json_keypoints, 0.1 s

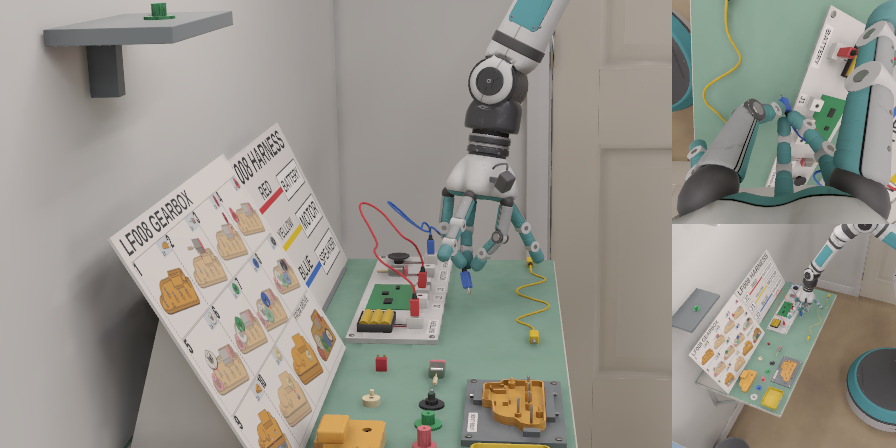R 629 -40 77, 21 14 -97, 59 -80 1, 8, tips 0 -11 147, 108 -35 134, 8 10 147, -7 10 147, -112 -36 129. Camera 1033 1455 521, -14 -96 -24, -99 15 -4
{"arm": {"points": [603.9, -56.8, 192.7, 620.4, -28.4, 76.5, 636.7, -50.6, 76.6], "thumb": [0.0, -10.8, 146.9], "index": [108.0, -35.2, 133.6], "middle": [7.6, 9.9, 147.4], "ring": [-7.0, 9.7, 147.2], "little": [-112.4, -36.2, 129.4]}}

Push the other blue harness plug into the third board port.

{"arm": {"points": [594.4, -61.7, 194.5, 621.5, -50.1, 77.6, 638.0, -66.7, 82.2], "thumb": [0.0, -10.7, 146.9], "index": [112.1, -36.2, 129.5], "middle": [4.8, 8.7, 146.0], "ring": [-3.9, 9.2, 145.5], "little": [-112.7, -36.2, 129.2]}}
